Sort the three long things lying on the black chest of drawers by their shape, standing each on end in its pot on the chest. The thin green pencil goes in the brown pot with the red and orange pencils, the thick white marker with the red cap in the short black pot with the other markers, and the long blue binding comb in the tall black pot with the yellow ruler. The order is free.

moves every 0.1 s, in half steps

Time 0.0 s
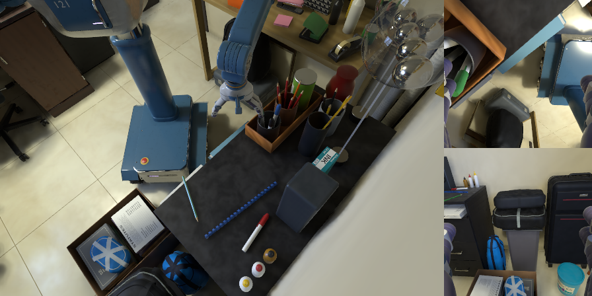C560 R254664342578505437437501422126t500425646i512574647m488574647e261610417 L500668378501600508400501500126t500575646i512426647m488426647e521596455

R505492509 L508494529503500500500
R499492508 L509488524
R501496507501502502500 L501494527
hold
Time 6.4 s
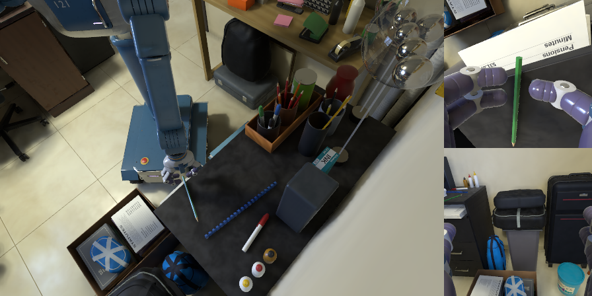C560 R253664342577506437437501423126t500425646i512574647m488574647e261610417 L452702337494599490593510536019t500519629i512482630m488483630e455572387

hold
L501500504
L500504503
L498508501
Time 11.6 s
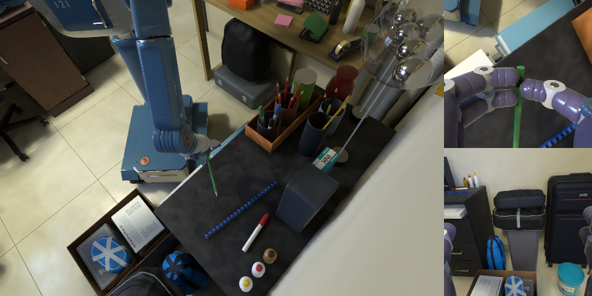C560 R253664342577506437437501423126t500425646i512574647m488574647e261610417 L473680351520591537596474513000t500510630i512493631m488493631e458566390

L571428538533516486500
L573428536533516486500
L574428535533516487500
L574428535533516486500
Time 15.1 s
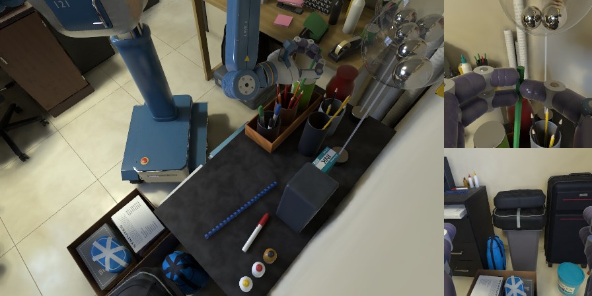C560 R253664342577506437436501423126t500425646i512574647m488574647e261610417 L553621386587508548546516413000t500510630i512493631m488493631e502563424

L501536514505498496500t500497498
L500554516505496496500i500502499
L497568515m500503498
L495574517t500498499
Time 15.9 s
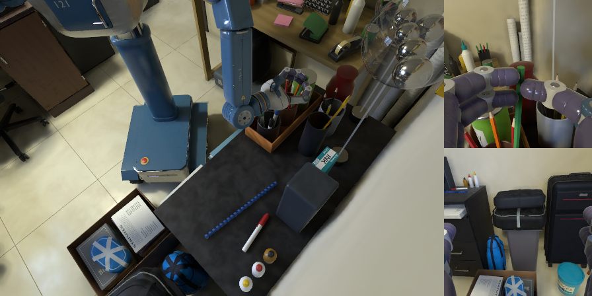C560 R253664342577506437436501423126t500425646i512574647m488574647e261610417 L551649389587504550549517414001t500511630i512493631m488493631e495577407

L499546508503500503500
L502534506504500505500
L504520505
L504510505
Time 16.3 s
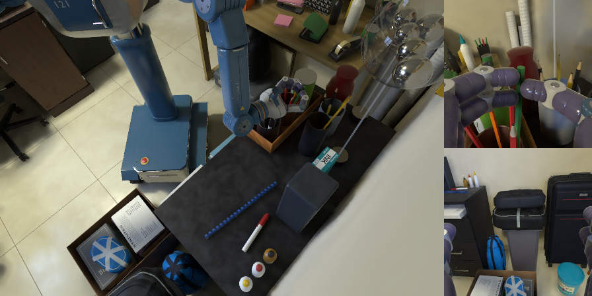C560 R253664342577506437436501423126t500425646i512574647m488574647e261610417 L551658389587505550548520415001t500511630i512493631m488493631e492583402

L502502506501500502500
hold
L501494507500500500500
hold
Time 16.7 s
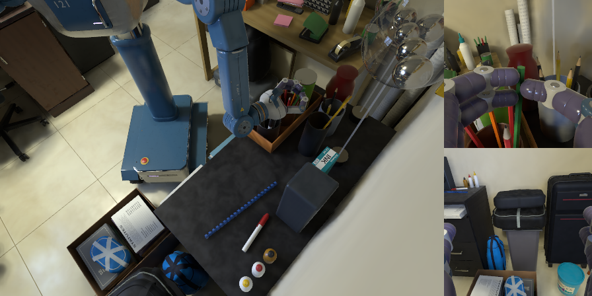C560 R253664342577506437436501423126t500425646i512574647m488574647e261610417 L551659389587505550548521415001t500511630i512493631m488493631e491584402

hold
L502496506
hold
hold
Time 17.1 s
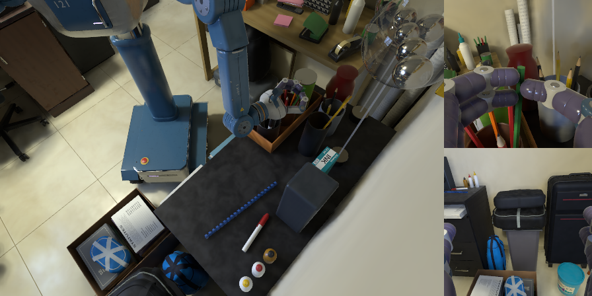C560 R253664342577506437437501423126t500425646i512574647m488574647e261610417 L551659389587505549548521414001t500511630i512493631m488493631e491584402

hold
Li500501499m500502498
L502494506t500499500i500501500m500501500
L502484506t500501500i500499500m500499500
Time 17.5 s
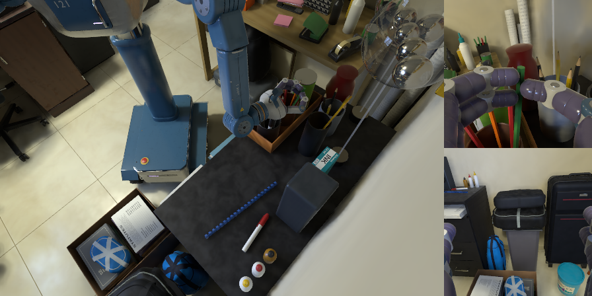C560 R253664342577506437437501423126t500425646i512574647m488574647e261610417 L551659389587505549547521414001t500511630i512493631m488493631e491584402

L504474505t500503500i500497500m500497500
L504470502494500505500t500505500i500495500m500495500
L504470499488500510500t500508500i500490500m500490500
L498474491481498518500
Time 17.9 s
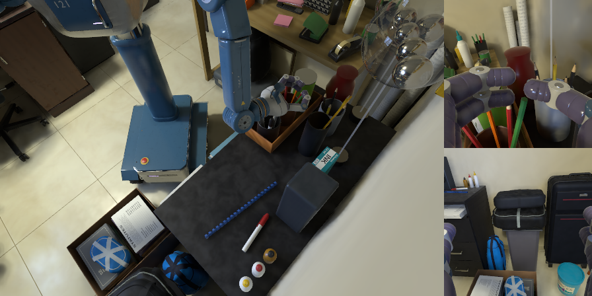C560 R253664342577506437437501423126t500425646i512574647m488574647e261610417 L551654387587511549546518413010t500515630i512488631m488488631e494578406

L491482482478498523500
L483492473474498526500t500501500
L478500463473498527500
L474506454473500527500
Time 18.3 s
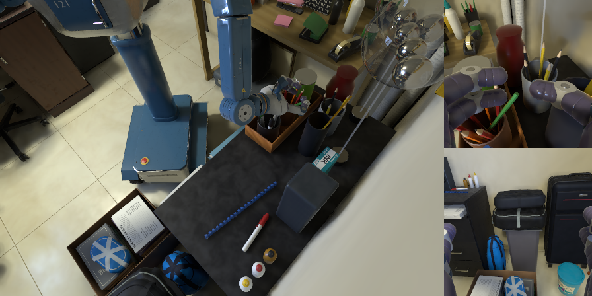C560 R253664342577506437437501423126t500425646i512574647m488574647e261610417 L547654380582536545545511411019t500519630i512482631m488482631e494570409

L469514448473500527500
L464522442473498527500
L461528439473498527500
L460534437470500527500
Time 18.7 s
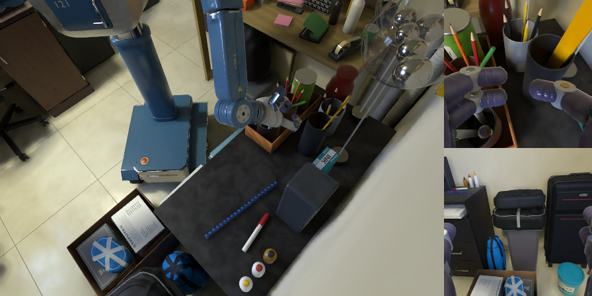C560 R253664342577506437436501423126t500425646i512574647m488574647e261610417 L539659366572559536544501410019t500519630i512482631m488482631e488566406

L460538437470500527500
L458542439473498527500
L458544439473498527500
L460548437472498525500
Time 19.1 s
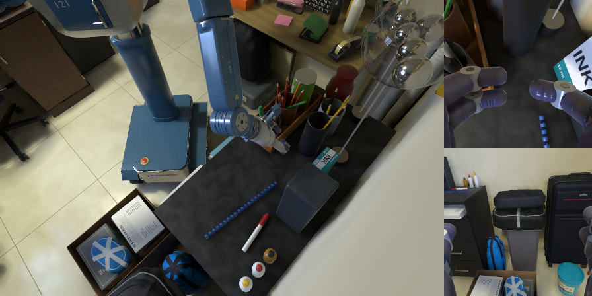C560 R253664342577506437436501423126t500425646i512574647m488574647e261610417 L530669350559577523546491411019t500519630i512482631m488482631e482568400

L461550442472498525500
L462554443471500528500
L465554446471500528500
L467552452472498525500
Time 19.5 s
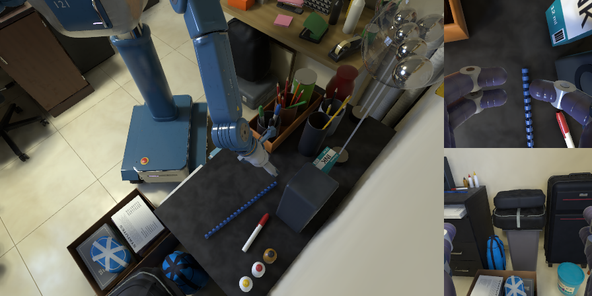C560 R253664342577506437436501423126t500425646i512574647m488574647e261610417 L521681336543590506549483414019t500519630i512482631m488482631e479574396

L466554455472498525500
L470554460471498528500
L478552469473498527500
L485546481475498523500
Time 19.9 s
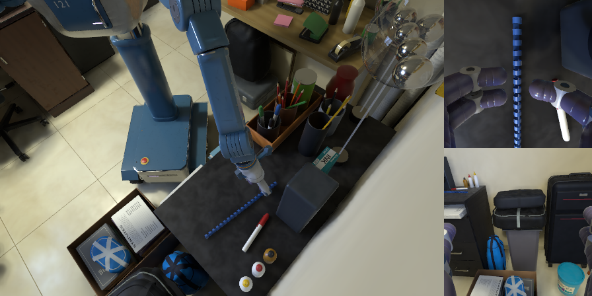C560 R253664342577506437436501423126t500425646i512574647m488574647e261610417 L514693324524596488554476419019t500519630i512482631m488482631e479583393

L491534492480500516500
L497522503486500511500
L502514509491498508500
hold
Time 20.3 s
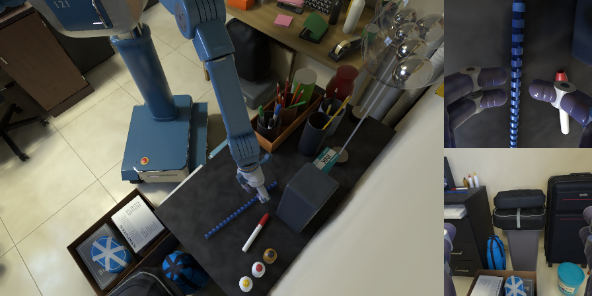C560 R253664342577506437436501423126t500425646i512574647m488574647e261610417 L512699321516596478557473422019t500519630i512482631m488482631e481587393

hold
hold
L500498510t500502500i500498500m500498500
L499502508
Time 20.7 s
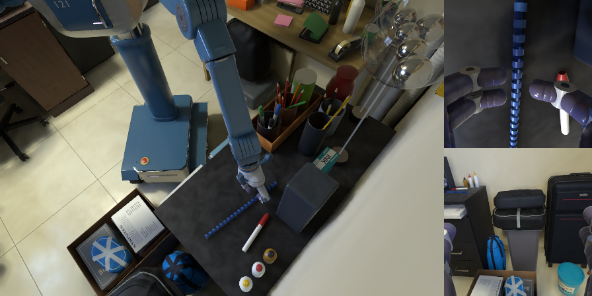C560 R253664342577506437436501423126t500425646i512574647m488574647e261610417 L512700321515596477557473423021t500520630i512482631m488482631e481587394

L499506506
L501506507
L501506507
L501504504
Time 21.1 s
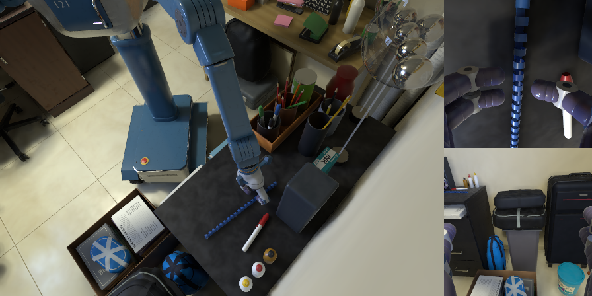C560 R253664342577506437436501423126t500425646i512574647m488574647e261610417 L511703320515596477557473423023t500521630i512480631m488480631e480589393

L501506507
L500506510
L502506509
L502506509
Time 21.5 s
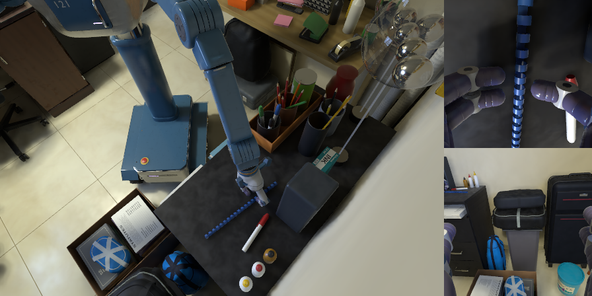C560 R253664342577506437436501423126t500425646i512574647m488574647e261610417 L511705320515596477557473423023t500521630i512480631m488480631e479592392

L502506509
L502506509
L502506509
L502506509
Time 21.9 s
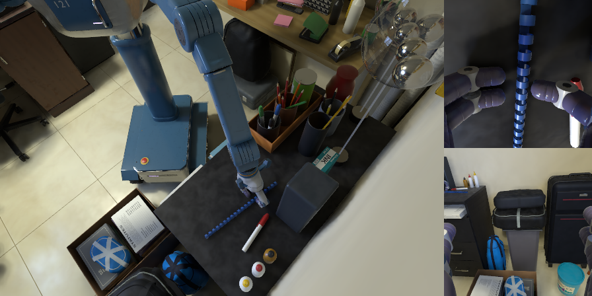C560 R253664343577506437436501423126t500425646i512574647m488574647e261610417 L511707320515596477557473423023t500521630i512481630m488481631e479594391

L502494509
Lm500499500
hold
L503496510
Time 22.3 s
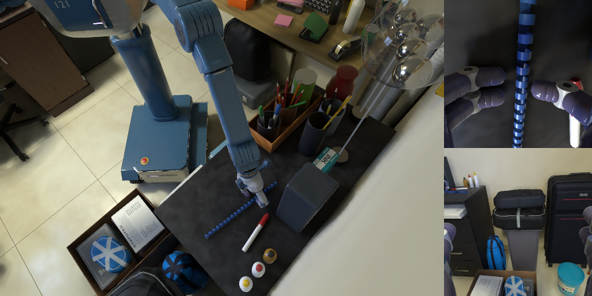C560 R253664342577506437437501423126t500425646i512574647m488574647e261610417 L511707320515596477557473423023t500521630i512481631m488480631e479594391

hold
Li500499500
Lt500494500i500505500m500505500
hold
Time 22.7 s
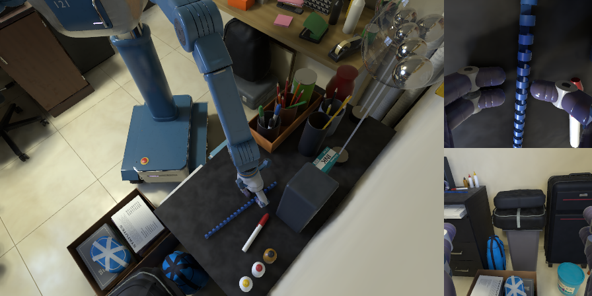C560 R253664342577506437436501423126t500425646i512574647m488574647e261610417 L511707320515596477557473423020t500519630i512482631m488482631e479594392

L502496509m500505500
L502498509t500497500i500505500m500505500
Lt500497500i500505500m500505500
L503500510i500505500m500505500
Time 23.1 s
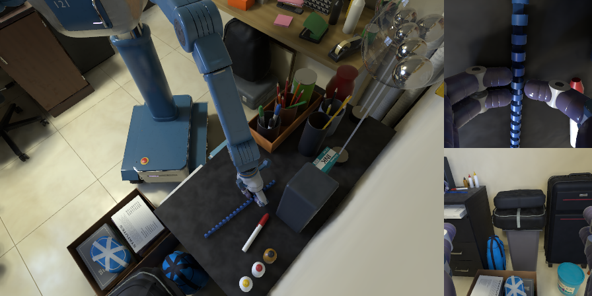C560 R253664343577506437436501423126t500425646i512574647m488574647e261610417 L511707320515596477557473423009t500514630i512488631m488488631e479594391

Lt500496499i500505500m500505500
Lt500501499i500499500m500505500
Lt500499498i500501499m500501499
Lt500497497i500502498m500502498
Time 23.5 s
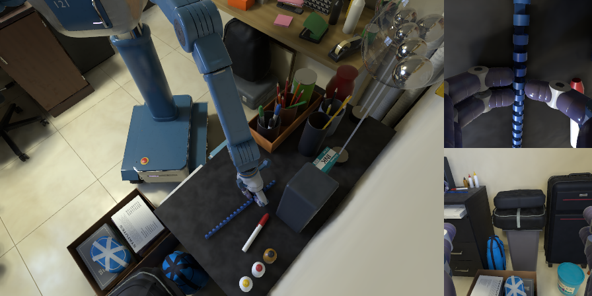C560 R253664343577506437436501423126t500425646i512574647m488574647e261610417 L511707320515596477557473423008t500515629i512489630m488490631e479594391

Lt500494497i500503498m500502497
L503498510i500504499m500503498
L503490510t500495498i500504499m500504498
L503482510t500495498m500505498
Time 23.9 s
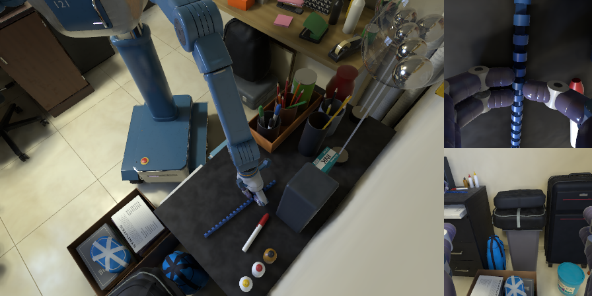C560 R253664342577506437437501423126t500425646i512574647m488574647e261610417 L511707320515596477557473423006t500513629i512489630m488489630e479594392

L502466509502500496500i500505498
L502450509507498492500m500506497
L503436513513498487500t500495498i500505498
L505424516519498482500
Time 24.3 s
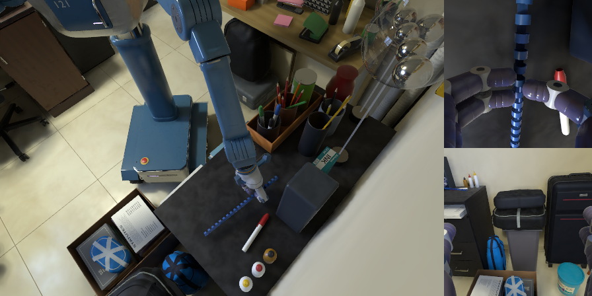C560 R253664342577506437436501423126t500425646i512574647m488574647e261610417 L511696321520596483556475421005t500513630i512491630m488491630e478587392

L513410523522498480500
L521398529524498478500t500493496m500505498
L525392534525496477500
L529388539525496477500
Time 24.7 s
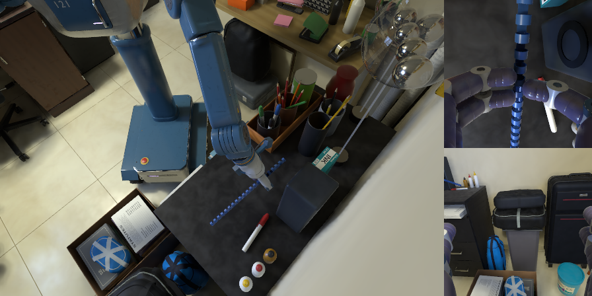C560 R253664342577506437437501423126t500425646i512574647m488574647e261610417 L516675325535594499553480418005t500513630i512491630m488491630e476575394

L530392540524496478500
L533392541524496478500
L534392542524496478500
L534394545524496478500
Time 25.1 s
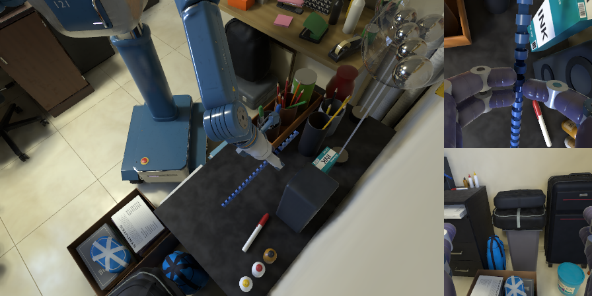C560 R253664342577506437437501423126t500425646i512574647m488574647e261610417 L522653332548587514552485416005t500513630i512491630m488491631e476565398

L535396546522496477500
L536396548524496476500
L536402548526496474500
L538406547524496473500
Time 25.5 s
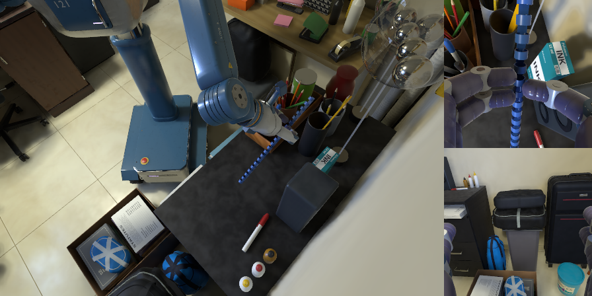C560 R253664342577506437437501423126t500425646i512574647m488574647e261610417 L530632341561574528551490415005t500513630i512491630m488491631e476558402

L539410548526494472500
L537418550527494470500
L536430548527496470500
L538438547528496467500
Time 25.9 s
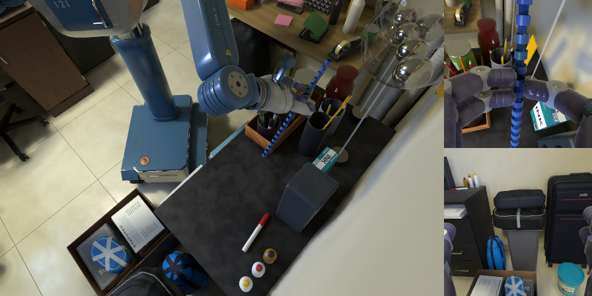C560 R253664342577506437437501423126t500425646i512574647m488574647e261610417 L538615349574553542552495414005t500513630i512491630m488491631e476556404

L535452544528494467500
L532464543528494467500
L533476541528494467500
L530488537526496469500
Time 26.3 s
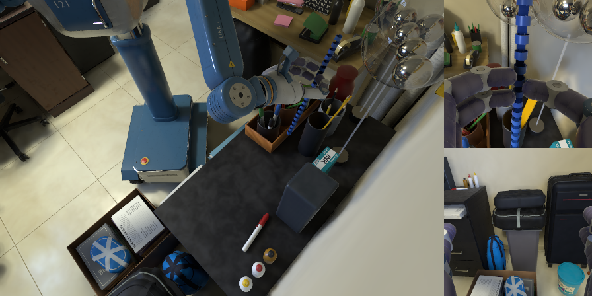C560 R253664342577506437437501423126t500425646i512574647m488574647e261610417 L545608356582525552554499416005t500513630i512490630m488491631e478558403

L526500536525496470500
L523508532525496470500
L520514528521496472500
L516514523515496477500
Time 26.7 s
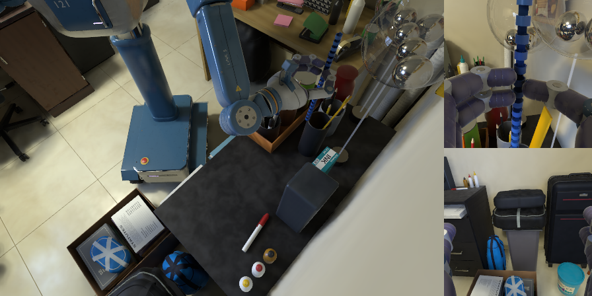C560 R253664342577506437436501423126t500425646i512574647m488574647e261610417 L550610361583500556556502417005t500513630i512490630m488491631e481566400

L511508520512498486500
L507502518508498491500
hold
hold
